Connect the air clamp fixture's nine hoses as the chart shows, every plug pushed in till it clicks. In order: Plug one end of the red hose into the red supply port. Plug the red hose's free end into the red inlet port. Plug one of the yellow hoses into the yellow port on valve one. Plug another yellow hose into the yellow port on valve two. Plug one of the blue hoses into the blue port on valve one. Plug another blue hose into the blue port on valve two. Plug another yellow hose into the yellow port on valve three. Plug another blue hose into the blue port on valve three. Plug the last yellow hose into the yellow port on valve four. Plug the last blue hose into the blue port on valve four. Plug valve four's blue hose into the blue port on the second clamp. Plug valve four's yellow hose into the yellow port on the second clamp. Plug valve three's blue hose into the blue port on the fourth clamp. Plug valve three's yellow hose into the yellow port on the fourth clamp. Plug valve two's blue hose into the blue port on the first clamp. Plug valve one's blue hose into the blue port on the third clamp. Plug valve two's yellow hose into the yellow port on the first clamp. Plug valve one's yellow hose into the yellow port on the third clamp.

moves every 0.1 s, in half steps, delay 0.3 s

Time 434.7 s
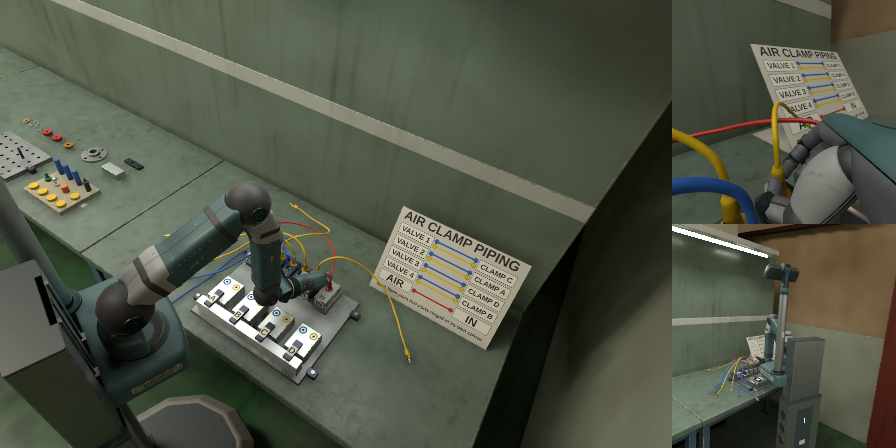C544 R511772467521564573597476493001t524533608i519554609m507545563e467660424

hold
hold
hold
hold
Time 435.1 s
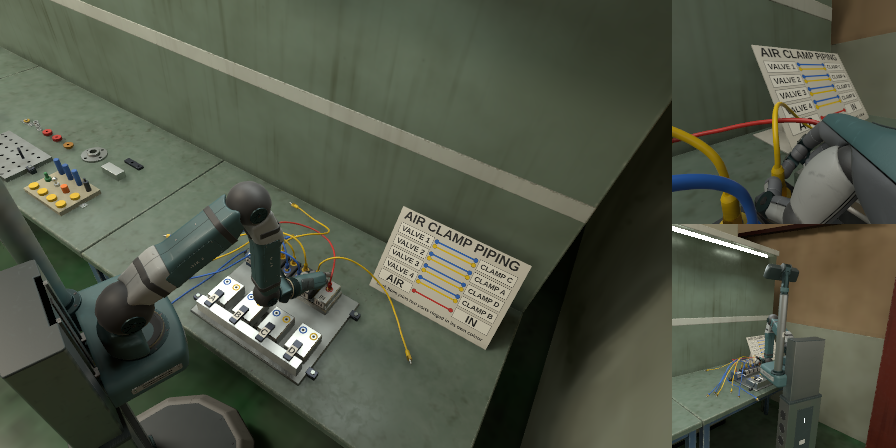C544 R511772467522564573597475493001t524533608i519554609m507545563e467660424

hold
hold
hold
hold
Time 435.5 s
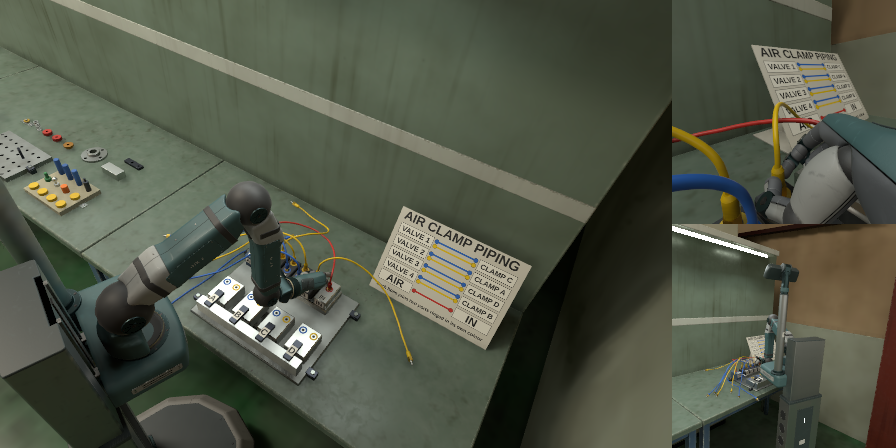C544 R511772467522564573597475493001t524533608i519554609m507545563e467660424

hold
hold
hold
hold
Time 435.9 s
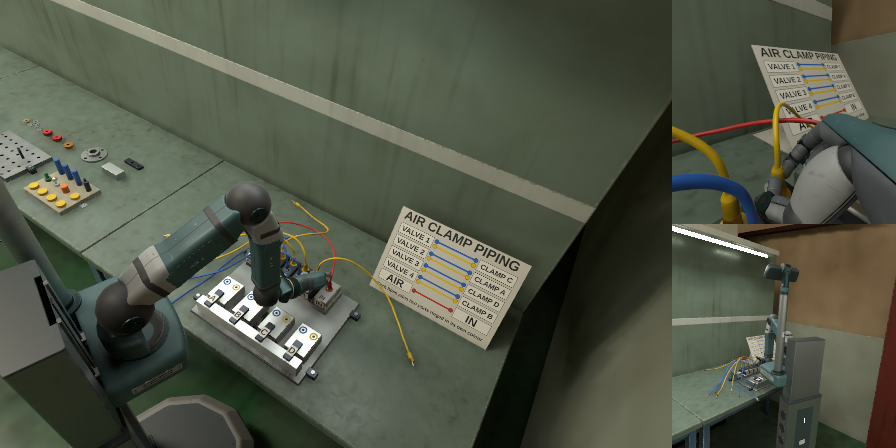C544 R511772467522564573597475493001t524533608i519554609m507545563e467660424

hold
hold
hold
hold
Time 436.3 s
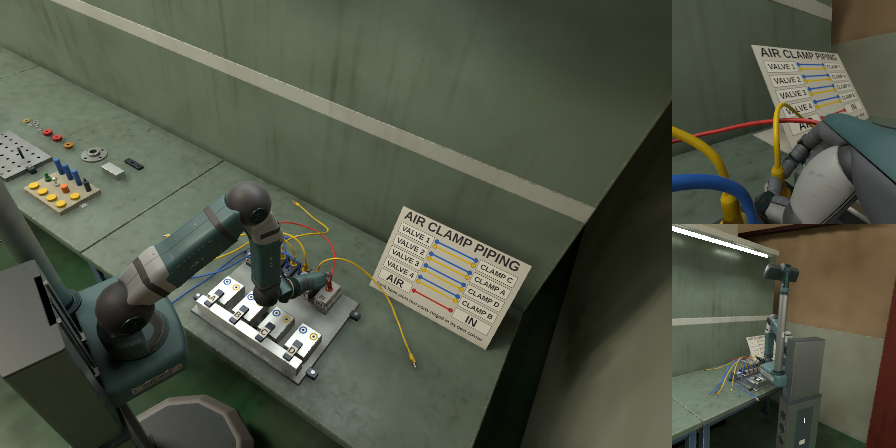C544 R511772467522564573597475493001t524533608i519554609m507545563e467660424

hold
hold
hold
hold
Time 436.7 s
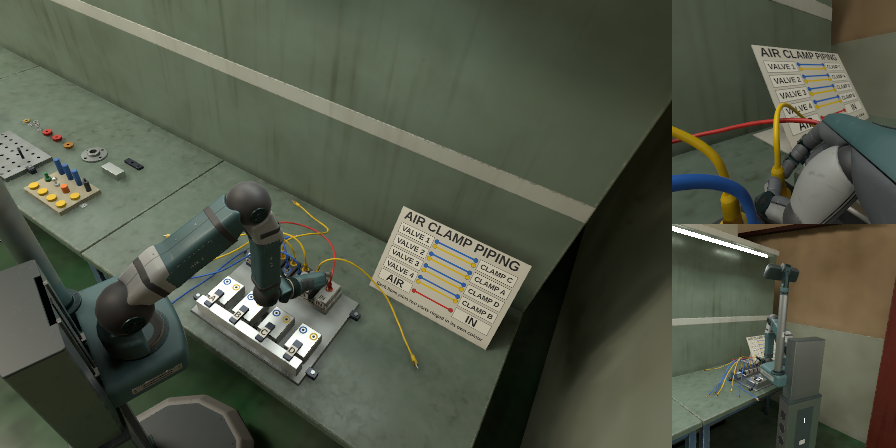C544 R511772467522564573597475493001t524533608i519554609m507545563e467660424

hold
hold
hold
hold
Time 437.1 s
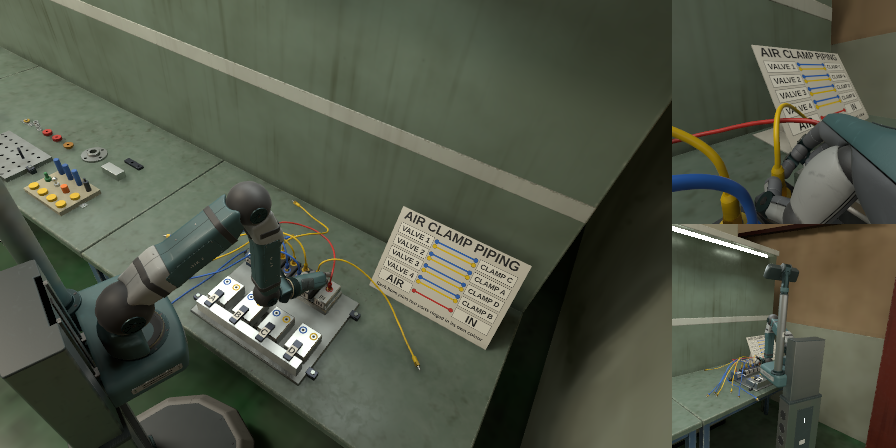C544 R511772467522564573597475493001t524533608i519554609m507545563e467660424

hold
hold
hold
hold
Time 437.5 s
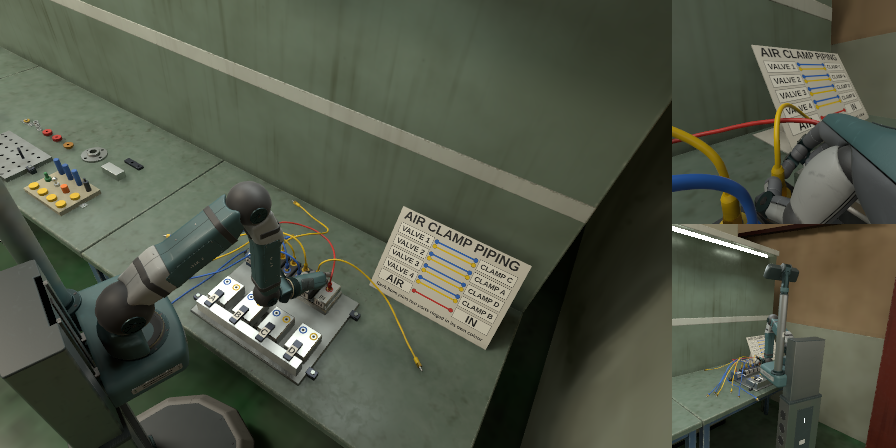C544 R511772467522564573597475493001t524533608i519554609m507545563e467660424

hold
hold
hold
hold
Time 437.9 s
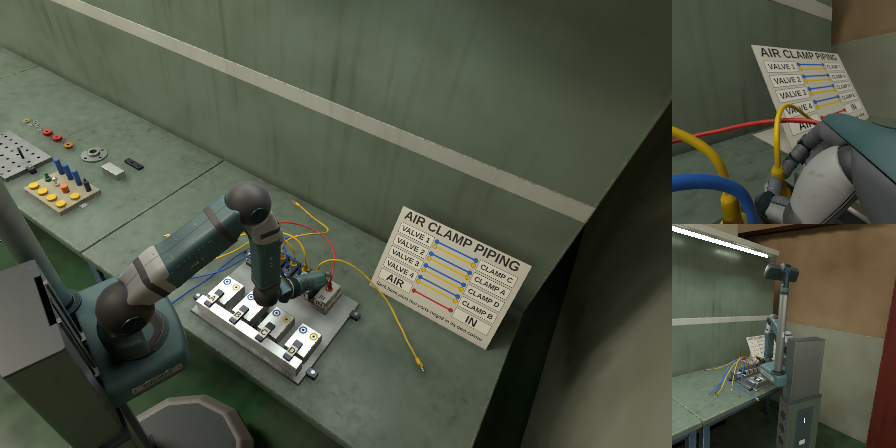C544 R511772467522564573597475493001t524533608i519554609m507545563e467660424

R498510499t498515492i504484490
R498504499t499504498i501496498
Rt500498500i500501500
R498504499t500496501i499503500
Rt499494500i499508500m500500501
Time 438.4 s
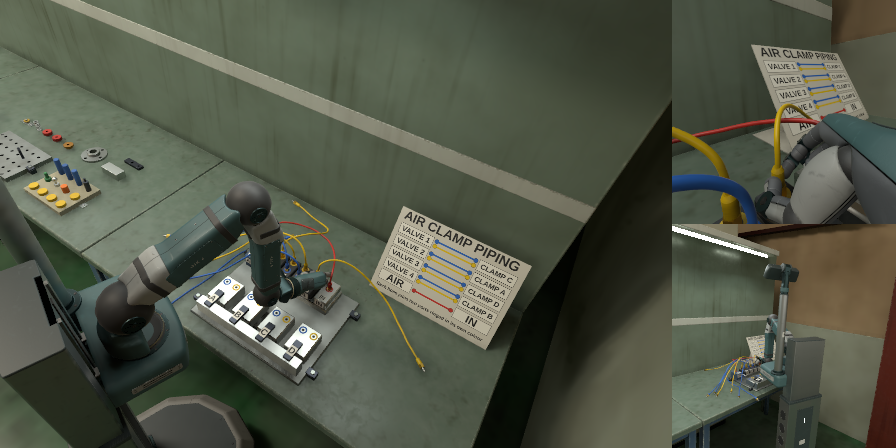C544 R511772467521565573597475493001t524533608i519553609m507545563e467660424

Rt496490500i498514498m500499505
Rt495496499i499512498m500500506
Rt495501499i500505499m499500506
Rm499500506
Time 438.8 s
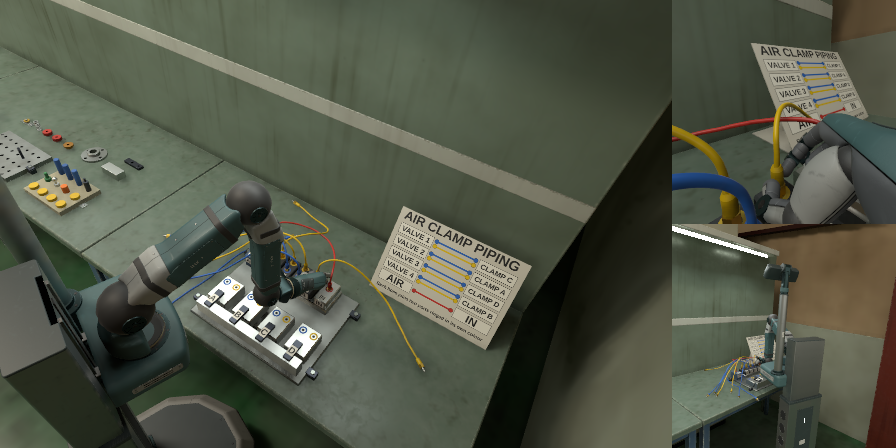C544 R511772467521565573597476494007t524529608i518557609m507545563e467659423

Rt498503499
Ri500499500
Rm500500502
Rt499500500m500500501
